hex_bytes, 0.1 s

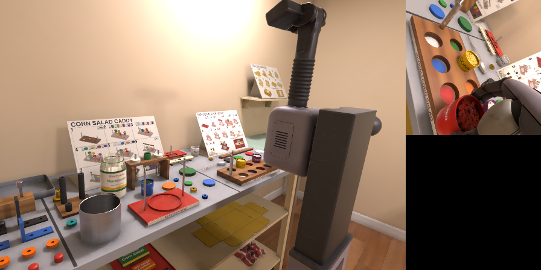R 398 365 1160, 0 100 0, -95 0 31, 47, tips 13 8 105, 20 67 105, 5 68 105, -9 36 47. Base. Camera 1317, 1 23 97, 100 -6 0

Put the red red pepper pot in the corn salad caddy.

81F89C7EB80380174899D800800800800800800800800800800800800800800800
